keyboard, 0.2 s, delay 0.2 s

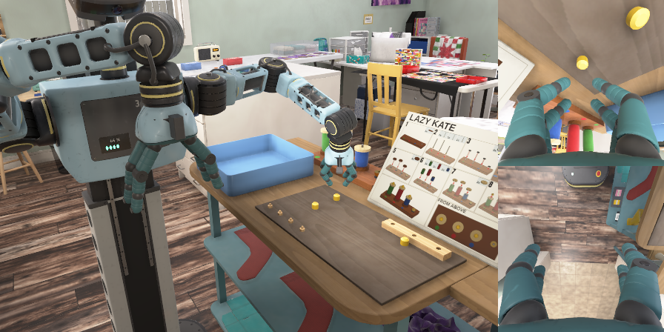R -128 254 556, 0 100 0, 85 0 53, 112, tips 19 -66 131, 19 66 131, -19 66 131, -19 -66 131. L 254 514 1141, 7 93 37, -98 0 19, 30, tips 18 23 131, 19 -23 131, -19 -23 131, -19 23 131. Base. Camera 1408, -2 37 93, 100 5 0

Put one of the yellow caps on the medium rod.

-
